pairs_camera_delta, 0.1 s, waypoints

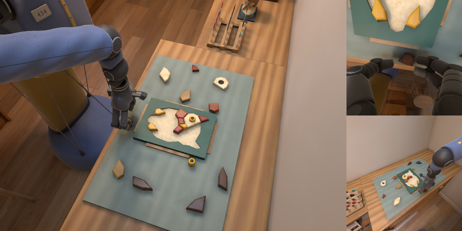R -172 4 1010, 0 55 83, -21 81 -54, 47, tips 0 -35 159, 15 34 160, -15 34 160. Base. Camera 893, 0 -56 -83

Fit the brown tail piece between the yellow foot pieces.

position x=-6 y=+3 z=+1 rotation rx=-0.2 ry=+0.7 rz=+1.9 grip=+1 thumb thumb_x=+0 thumb_y=+0 thumb_z=+0 index index_x=+0 index_y=+1 index_z=+0 middle middle_x=+0 middle_y=+0 middle_z=+0 | base forward=+0 left=+0 turn_left=-0.1
